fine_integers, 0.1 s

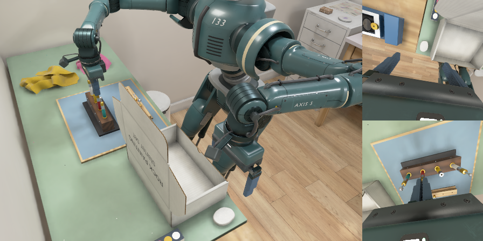R 498 -137 152, 1 0 -100, -3 -100 0, 4. L 366 461 249, 0 0 -100, 0 -100 0, 110. Base. Camera 699 762 801, -40 -63 -67, -85 52 2
49847,-13711,15212,-31378,510,-169,358,36554,46114,24912,31414,6,-8,11000,0,0,0

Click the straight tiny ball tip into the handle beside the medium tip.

49844,-13696,15404,-31373,514,-184,2147,36532,46118,24905,31412,6,0,11000,-12,-1,-1
